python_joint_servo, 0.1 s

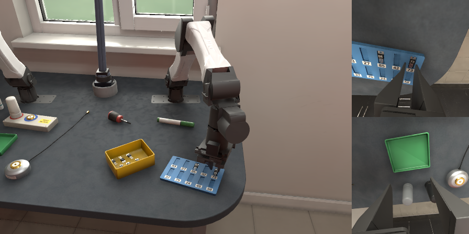R joints 0 26 72 83 89 3, 398 -295 941, -3 2 -100, 5 100 2, 75. L joints -14 40 71 60 83 -36, 493 408 846, 19 -8 -98, 39 92 -1, 18. Camera 1076 289 1394, -84 1 -55, 1 100 0
right.servo_j([-0.002, 0.462, 1.261, 1.449, 1.549, 0.046])
right.gripper.move(0.075)
left.servo_j([-0.237, 0.703, 1.234, 1.041, 1.444, -0.624])
left.gripper.move(0.018)

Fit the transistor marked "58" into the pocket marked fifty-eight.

left.servo_j([-0.194, 0.640, 1.303, 1.024, 1.458, -0.575])
